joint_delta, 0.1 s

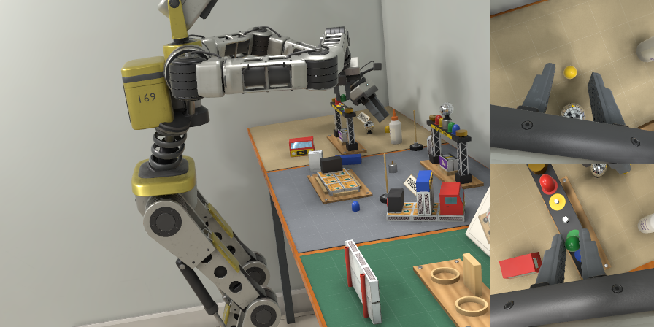R joints 85 11 -82 83 -94 66 -3, 479 113 162, 13 50 -86, 96 -26 0, 17. L joints 90 43 -111 75 -83 35 -3, 622 220 54, 48 -32 -82, -55 -83 0, 40. Torso joints 378. Base. Camera 73 -1685 542, 5 96 -29, 99 -9 -14

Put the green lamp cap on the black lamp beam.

R489486492483490487496497 L471477505465505483484500 B500500500
